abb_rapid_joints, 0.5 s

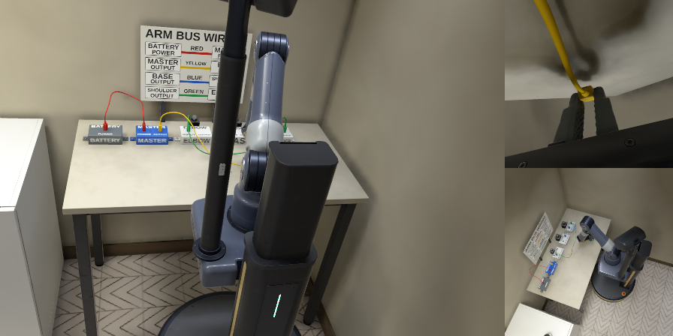R joints 11 51 108 -58 63 -22, 317 -219 33, -41 -69 -60, 86 -51 0, 15. Torso joints 483. Base. Camera -865 347 911, 78 -27 -56, -22 -96 15
MoveAbsJ [10.7,50.8,108.4,-58.1,62.6,-22.2], vmax, fine, tool0;
g_MoveTo 14.9;
Set_torso [483.3];
Set_base [0.0,0.0,0.0];

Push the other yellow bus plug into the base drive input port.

MoveAbsJ [3.5,29.1,107.8,-34.2,60.0,-48.4], vmax, fine, tool0;
g_MoveTo 0.0;
